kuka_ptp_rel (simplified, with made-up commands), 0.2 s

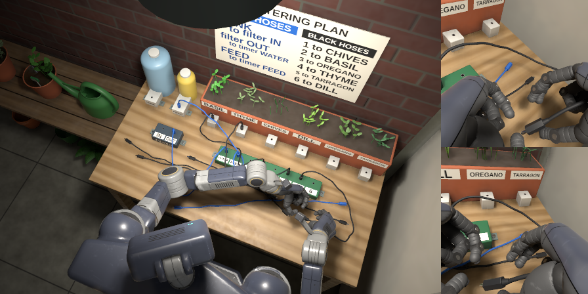R joints 100 42 -83 133 37 -84 57, 401 -296 981, 24 34 -91, 82 -58 0, 37, tips 15 21 125, 24 72 125, 7 72 125, -10 40 66, -21 39 59. L joints -6 58 -60 75 65 -61 57, 412 -247 984, -53 -55 -64, -83 49 27, 10, tips 17 -29 107, 18 -65 108, 6 -43 74, -9 -40 66, -22 -39 60. Torso joints 588. Base. Camera -50 -156 2372, 39 17 -91, 37 -93 -2

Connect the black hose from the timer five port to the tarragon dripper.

R: GRIP(36.4)
L: PTP_REL {A1 -0.06, A2 -0.01, A3 -0.01, A4 -0.13, A5 0.02, A6 0.08, A7 -0.07}
L: GRIP(9.7)
